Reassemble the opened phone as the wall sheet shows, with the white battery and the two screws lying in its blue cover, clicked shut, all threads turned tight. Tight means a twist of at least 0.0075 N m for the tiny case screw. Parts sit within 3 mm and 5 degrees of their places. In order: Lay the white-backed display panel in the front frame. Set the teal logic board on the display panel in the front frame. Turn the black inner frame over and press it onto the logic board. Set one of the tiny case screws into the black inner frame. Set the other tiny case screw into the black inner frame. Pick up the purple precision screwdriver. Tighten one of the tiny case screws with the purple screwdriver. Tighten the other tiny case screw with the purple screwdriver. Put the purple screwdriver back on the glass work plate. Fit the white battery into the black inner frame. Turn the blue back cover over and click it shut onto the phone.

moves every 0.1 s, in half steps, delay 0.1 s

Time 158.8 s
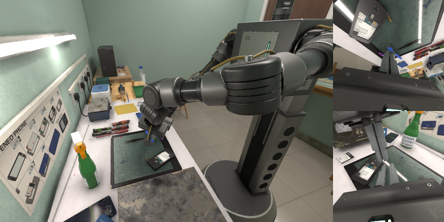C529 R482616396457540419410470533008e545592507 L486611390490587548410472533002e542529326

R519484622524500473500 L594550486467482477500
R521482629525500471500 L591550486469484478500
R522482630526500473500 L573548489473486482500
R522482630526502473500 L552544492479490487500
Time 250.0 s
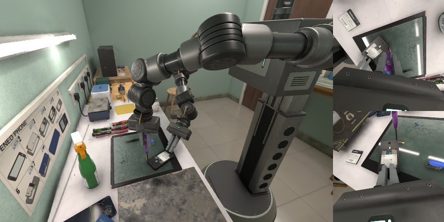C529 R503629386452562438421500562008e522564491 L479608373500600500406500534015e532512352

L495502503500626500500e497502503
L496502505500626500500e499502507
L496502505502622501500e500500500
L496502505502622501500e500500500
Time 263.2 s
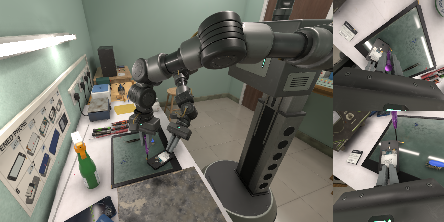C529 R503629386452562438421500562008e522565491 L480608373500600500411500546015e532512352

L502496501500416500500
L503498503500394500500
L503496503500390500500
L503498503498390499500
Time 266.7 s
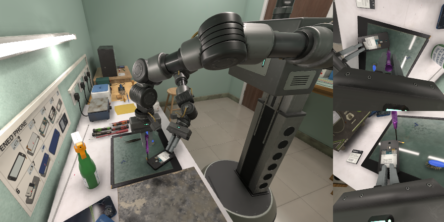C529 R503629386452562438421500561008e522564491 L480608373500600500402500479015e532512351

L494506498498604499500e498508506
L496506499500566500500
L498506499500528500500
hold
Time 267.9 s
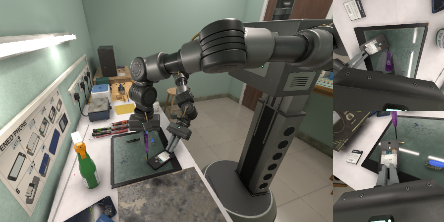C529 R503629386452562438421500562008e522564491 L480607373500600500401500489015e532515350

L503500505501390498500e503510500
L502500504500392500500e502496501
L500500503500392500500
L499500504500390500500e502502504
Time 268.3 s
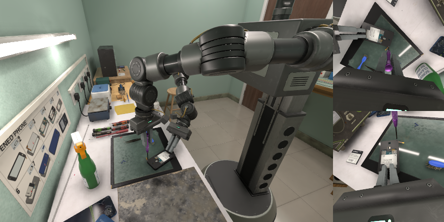C529 R503629386452562438421500562008e522564491 L481607374500600500438500422015e533517349

L497500503500390500500e502496507
L496500505500392500500e499500507
L495500503500398500500
L496502502501434498500
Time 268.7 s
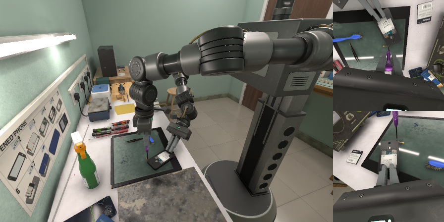C529 R503629386452562438421500562008e522564491 L480607375500600500511500401015e532517350

L499502502501474498500
L500500500500496500500
hold
hold
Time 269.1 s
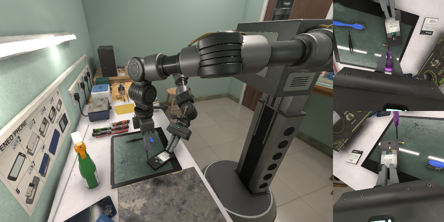C529 R503629386452562438421500562008e522565491 L480607375500600500531500405015e532519350

hold
hold
R505488507
R510468519501500498518
R512438545501504493500
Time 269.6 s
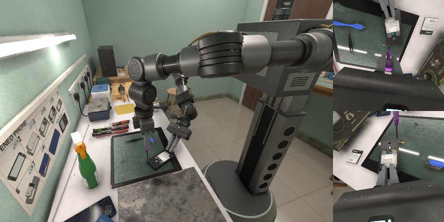C529 R503629387452563439421500561008e522564492 L480607375500600500530500405015e532519350

R509422569502510486500e478460565
R484410573501518474500e471436549
R458408561502524464500e468420522
R441408547504530456500e467410501
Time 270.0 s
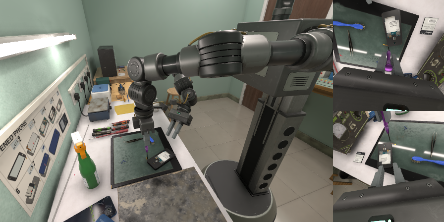C529 R504614398455568442426507566026e518556502 L480607375500600500530500405015e532519350

R439408537505534451500
R443410530506534450500e476398476
R447414525506534450500e481402473
R447416518505534449500e486400467
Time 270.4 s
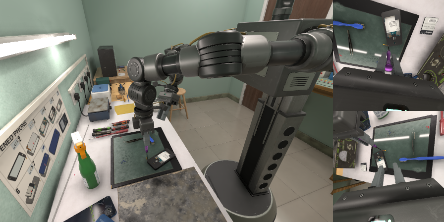C529 R492596407467582452448527581026e512538501 L480607375500600500530500405015e532519350

R451426513505534449500e493406459
R451430511505534451500e501402456 L507486501497506503500e502478489
R452436509505534451500e507400443 L516468503493512505500e506454481
R455444512505532454500e515414431 L533450510487524509500e509442474
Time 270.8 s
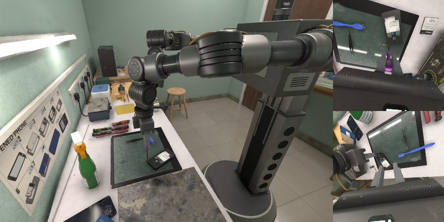C529 R481580410489591460481537591026e510517494 L480606375499600499529500404015e532518349

R458450512503528457500e522432416 L545436518480536514500e512426476
R469480502501522469500e521464420 L548430523477546517500e514414493
R481512491500516482500e517496435 L545432528474550517500e512416513
R494530489501508490500e511510459 L534438534473552519500
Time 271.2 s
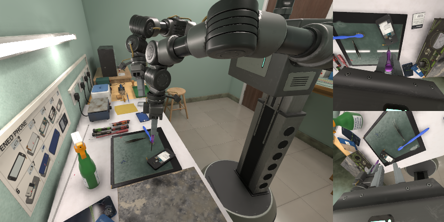C529 R473570412509592463511536593026e514503478 L488594378488599488506489401015e535503345

R498526493 L521444540473552519500e506436542
R501516496 L509450542473552519500e507432559
R503510497 L499458544472550520500e506444566
L488466550472552520500e503462566
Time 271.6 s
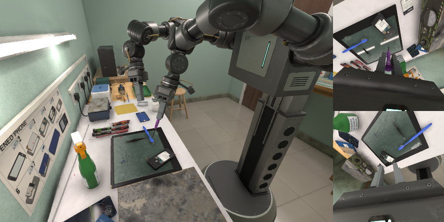C529 R472575410512592463516535592026e515505473 L493582386468592478473469409015e537488353

L478472553473552519500
L467480556473550519500
L459488557475548520500
L456494554479542519500
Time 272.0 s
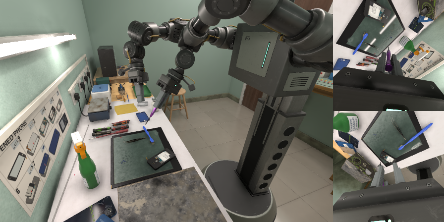C529 R472576409511592463516535592026e515506473 L489576397446581476449447433015e537483367

L459498547483534514500
L468502533488526511500
L478502523492518506500
L488500514496510505500
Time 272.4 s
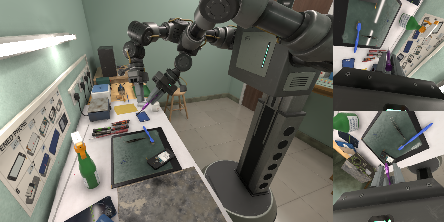C529 R472576410511592463516535592026e515506473 L481575406433572482441433455015e536485374

hold
L500500503
L500500500500500500500
hold
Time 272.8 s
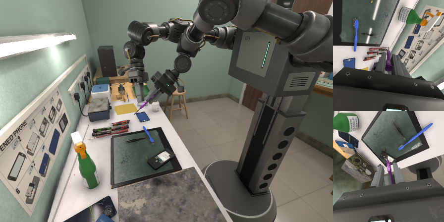C529 R472576409511592463516535592026e515506473 L479576408431570483440431459015e536486375

hold
hold
R500508497
R501518493
R504522490
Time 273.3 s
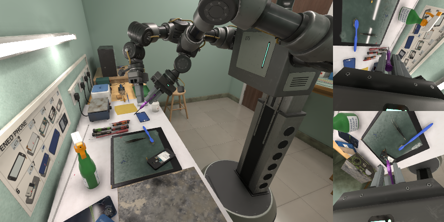C529 R472577409511592463516535592026e515506473 L479576408431570483440431459015e536486375

R502520491
R502514494
R501508496
R501502498
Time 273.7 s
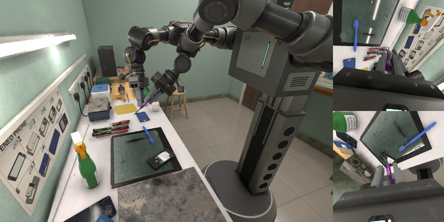C529 R472581407511592463516535592026e515509471 L479576408431570483440431459015e536486375

hold
R500500500
R500500500500500500494
hold
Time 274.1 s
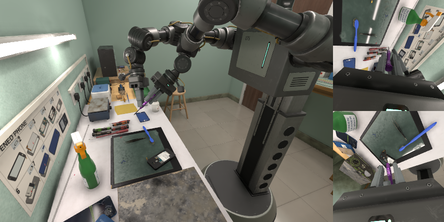C529 R472581407511592463516535592026e515509471 L479576408431570483440431459015e536486375

R500500500500500500494
hold
R500500500500500500495
hold
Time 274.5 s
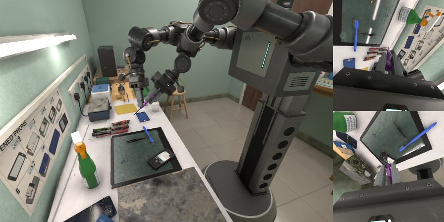C529 R472581407511592463516535592012e515509471 L479576408431570484440431459015e536486375

R502500501500500500496
hold
hold
hold
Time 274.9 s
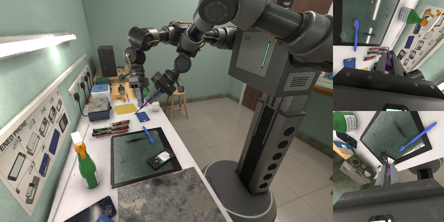C529 R472581407511592463516536592011e515509471 L479576408431570484440431459015e536486375

L498500499500500500515
hold
R501498498
L502500501
hold
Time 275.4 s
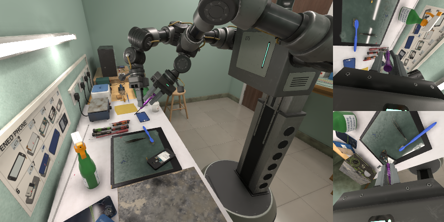C529 R472581407511592463516535592011e515509471 L479576408431570484440431459030e536486375

hold
hold
L516484503
L532468506497502500531
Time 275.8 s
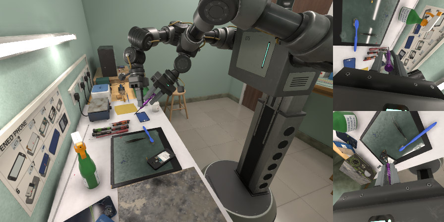C529 R472581407511592463516535592011e515509471 L479576408431570484440431459030e536486375

L551458502494506498500
R500502500 L560462491490512494500
R489516498502498501500 L554490468481524489500
R482528500500492503500 L543524444471536485500
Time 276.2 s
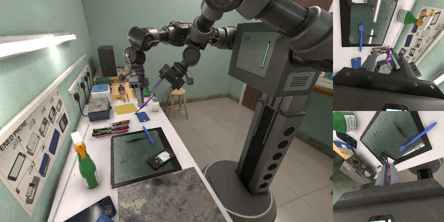C529 R472582408511592463516536592011e515509470 L490568408432571484436431467061e539478375

R500526513495478509500 L536546428465542483500
R525514529490464518500 L534552427465542480500
R543502542486454522500 L536552434465542480500
R550502546485450524500 L539554436463542481500
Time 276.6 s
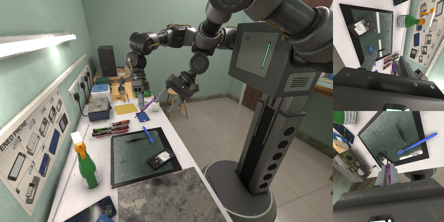C529 R474586411510592461495539592011e513512477 L497577393437576486423437505061e539479363

R548508536485448524500 L540558432465542483500
R544514525486448525500 L539566425465542480500e494556431
R538520520488448524500 L536570425466542481500e496564431
R535526520486448522500 L535572429466542481500e500564436
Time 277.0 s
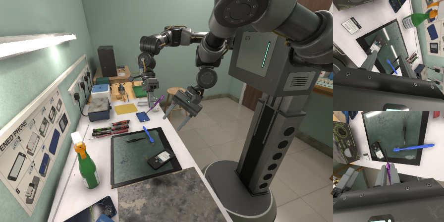C529 R483588418509589455455544578011e510513499 L505590379443580484423454544061e538488350

R532528518486448522500 L536574431463542481500e504576432
R529530515488448524500 L536576431463544481500e508584433
R526534507488450524500 L535576432468540482500e515582434
R523540501488450524500 L531572437471536485500e522578437
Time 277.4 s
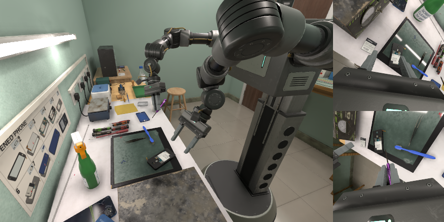C529 R490594421512587451423539551011e510516507 L513605364448583480437478574061e538503336

R520544499485448524500 L527562447474530488500e517568453
R517546496485448524500 L520548462479524490500e517556462
R512552492486448525500 L514534475487518494500e518540468
R510556485488450524500 L510522482491510495500e514532478
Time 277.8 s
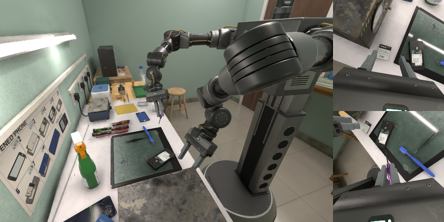C529 R494604421516584448405527514011e510520509 L518618354451584476452497588061e542517325

R506556478488448524500
R503560476488450524500 L503504497498502499500
R500560476488454524500
R498556477489460519500
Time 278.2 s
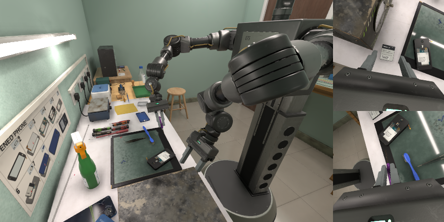C529 R495616416522582447403510477011e510527502 L519620352452584475456500590061e544522322

R499556483493472515500
R498552490496486507500
R500540497
R500526500
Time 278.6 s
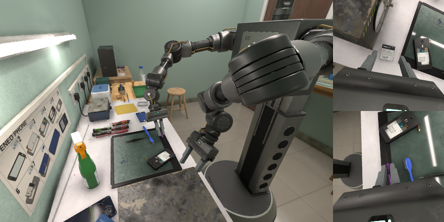C529 R494628413524582447408501460011e511534493 L519620352451584476456500590061e544522322

R500516503
R502512501
R500508500
hold
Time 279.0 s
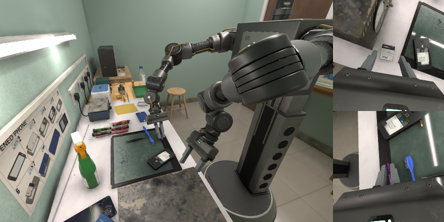C529 R494631413524582447408501460011e512537492 L519620353451584475456500590061e544522322

R500502500
hold
hold
R500502500500500500513
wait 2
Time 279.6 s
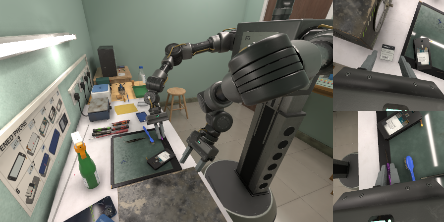C529 R494631413524581447408501460012e512538492 L519620353451584476456500590061e544522322

hold
hold
hold
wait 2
R500482500 L490522496500500500497
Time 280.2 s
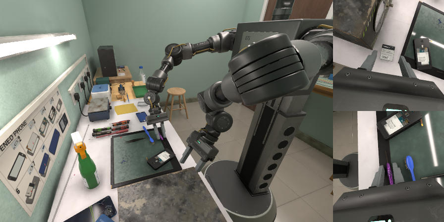C529 R494632413524581447408501460024e512538492 L519620352451584476456500590061e544522322

R500462503 L481542491500500500496e518544479
R496448507 L479550487e526556470
R494442510 L482546487502500501500e526548473
R494450510 L488536492
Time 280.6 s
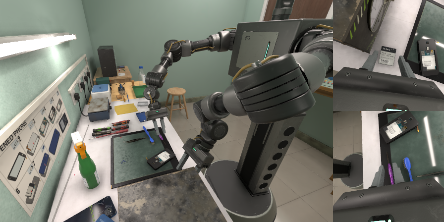C529 R494625414524581447408501460024e511533494 L516626351452584475455501589057e547529319

R495460509 L490524496
R496476507 L494514500
R497488503 L497508500
R500496500
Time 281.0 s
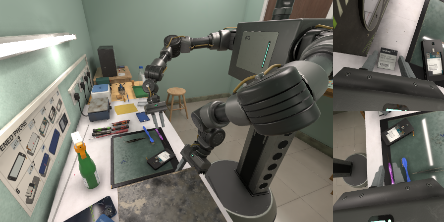C529 R493616416524581447408501460024e510527498 L513633350451584476455500590057e549534317

hold
hold
L500498500500500500497
L500500500500500500496
hold
